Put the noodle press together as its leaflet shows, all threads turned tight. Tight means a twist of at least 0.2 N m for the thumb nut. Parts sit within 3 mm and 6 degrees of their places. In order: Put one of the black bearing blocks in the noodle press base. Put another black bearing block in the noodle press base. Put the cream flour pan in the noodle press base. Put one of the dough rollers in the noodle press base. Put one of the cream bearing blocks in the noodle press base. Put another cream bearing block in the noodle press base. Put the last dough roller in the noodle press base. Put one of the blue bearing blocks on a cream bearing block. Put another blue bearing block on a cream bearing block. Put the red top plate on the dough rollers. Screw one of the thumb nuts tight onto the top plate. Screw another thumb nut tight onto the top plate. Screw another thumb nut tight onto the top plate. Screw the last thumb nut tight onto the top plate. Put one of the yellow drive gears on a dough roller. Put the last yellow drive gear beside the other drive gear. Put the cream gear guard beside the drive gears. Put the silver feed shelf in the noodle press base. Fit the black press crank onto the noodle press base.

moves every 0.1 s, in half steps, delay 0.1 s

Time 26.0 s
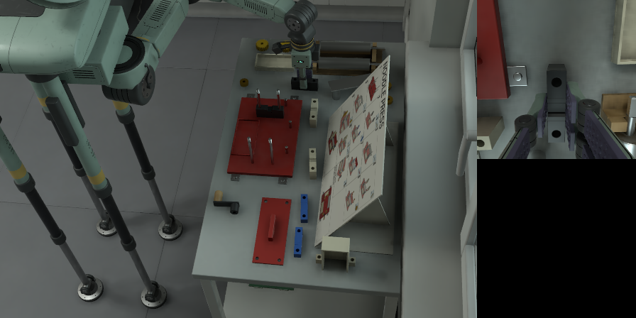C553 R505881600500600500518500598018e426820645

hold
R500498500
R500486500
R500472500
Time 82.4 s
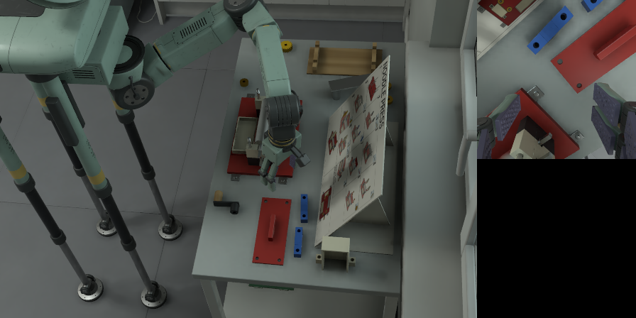C553 R487864503493600502430497428079e470802592

R521544398502444492500
R522544396500442491507
R521542400498444492500
R517542414497452494503
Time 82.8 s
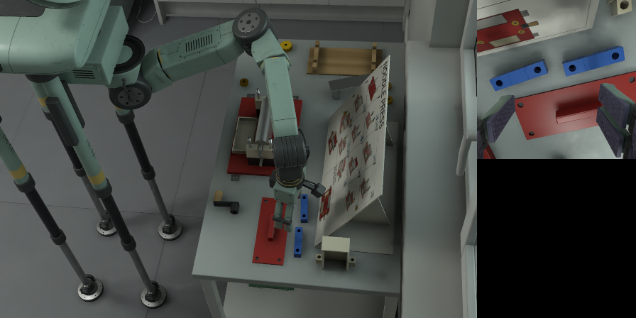C553 R492874478498600501471500404089e476805566

R514540437498466495500
R510530465499478497500
R504514484
R501504498
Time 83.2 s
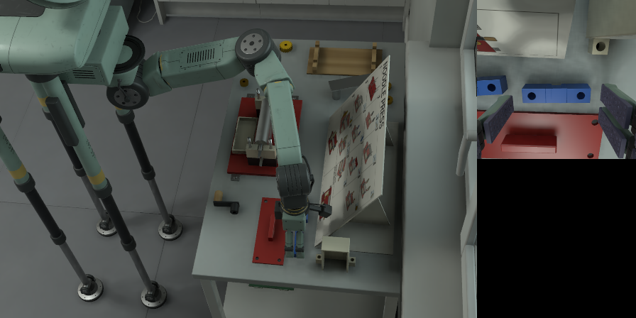C553 R494880469499600501489501401090e477808556

hold
hold
R502512501
R504522502
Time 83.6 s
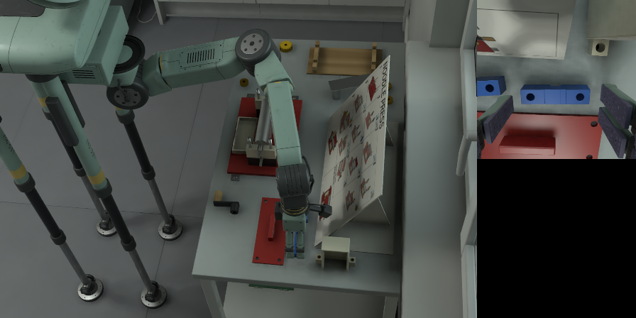C553 R494881469500600500489500401090e477808557

R504526502
R502520501
R500510500
hold
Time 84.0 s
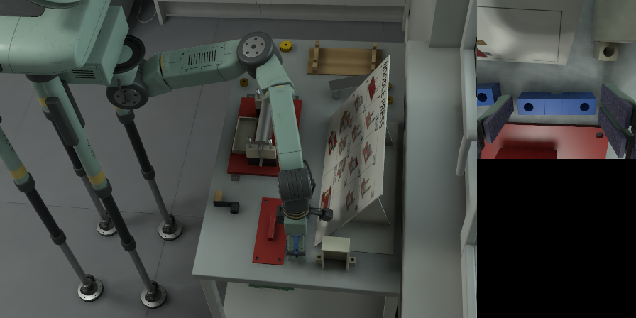C553 R494885469500600500489500401090e477810557

hold
R500500500500500500477
hold
hold
hold
